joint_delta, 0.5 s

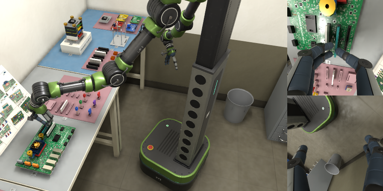R joints 35 19 32 -4 -109 -6, 293 -377 681, -26 18 -95, 83 -46 -31, 126, tips 0 -75 146, 12 74 147, -12 74 147. L joints 56 35 61 20 -71 141, 449 721 935, -13 -6 -99, 93 33 -14, 4, tips 0 9 143, 12 -12 146, -12 -12 146. Torso joints 715. Base. Camera -439 1191 2000, 38 -61 -70, -83 -55 2

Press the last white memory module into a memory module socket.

R500501498500501500500i500500500m500500500 L380373708439467640508t500506502i500498501m500498500 B500500500
